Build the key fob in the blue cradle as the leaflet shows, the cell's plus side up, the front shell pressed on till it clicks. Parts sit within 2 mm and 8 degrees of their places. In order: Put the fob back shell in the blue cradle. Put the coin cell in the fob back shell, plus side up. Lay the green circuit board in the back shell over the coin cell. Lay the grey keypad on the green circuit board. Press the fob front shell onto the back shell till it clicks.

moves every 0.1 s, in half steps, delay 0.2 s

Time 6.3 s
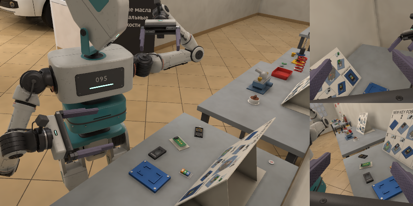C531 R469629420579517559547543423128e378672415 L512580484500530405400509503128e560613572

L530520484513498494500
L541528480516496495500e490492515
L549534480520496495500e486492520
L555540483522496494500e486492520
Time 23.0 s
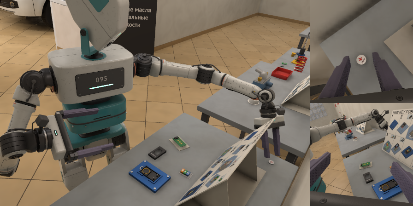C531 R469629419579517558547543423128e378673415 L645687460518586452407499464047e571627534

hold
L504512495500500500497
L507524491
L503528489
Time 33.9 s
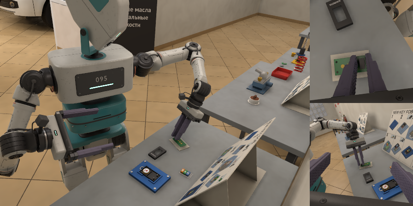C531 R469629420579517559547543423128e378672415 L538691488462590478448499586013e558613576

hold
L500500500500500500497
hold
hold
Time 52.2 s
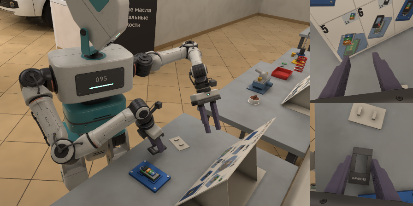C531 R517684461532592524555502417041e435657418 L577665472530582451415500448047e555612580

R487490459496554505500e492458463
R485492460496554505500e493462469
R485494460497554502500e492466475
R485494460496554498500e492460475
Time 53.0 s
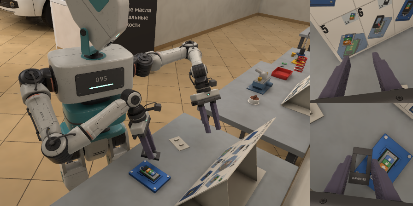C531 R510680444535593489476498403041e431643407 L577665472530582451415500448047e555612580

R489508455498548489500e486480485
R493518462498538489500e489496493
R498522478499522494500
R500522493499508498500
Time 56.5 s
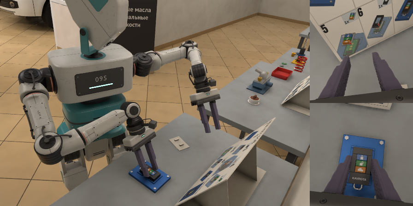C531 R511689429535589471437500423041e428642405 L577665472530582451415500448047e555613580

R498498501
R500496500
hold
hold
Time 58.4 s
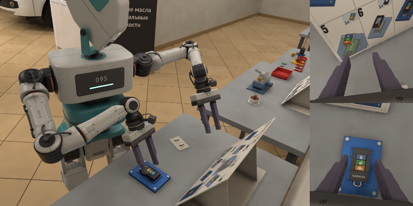C531 R509680430535589471437500423056e428639404 L577665472530582451415500448047e555612580

R460442510e484416477
R468456510e487436487
R483476506e490464492
hold
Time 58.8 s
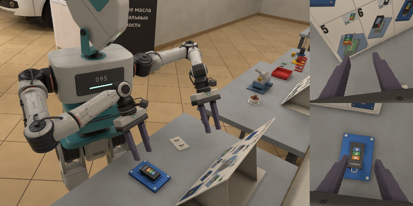C531 R502668432535589471437500423056e426625400 L577665472530582451415500448047e555612580

hold
hold
hold
hold
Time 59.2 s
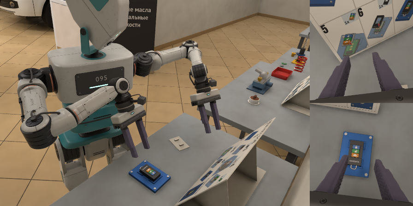C531 R500666432535589471437500423056e425620399 L577665472530582451415500448047e555612580

hold
hold
hold
hold
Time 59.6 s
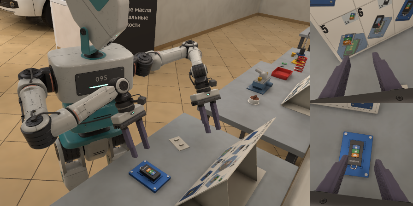C531 R500666432535589471437500423056e425620399 L577665472530582451415500448047e555612580

hold
hold
hold
hold
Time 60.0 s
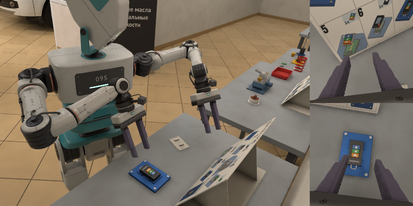C531 R500666432535589471437500423056e425620399 L577665472530582451415500448047e555612580

done
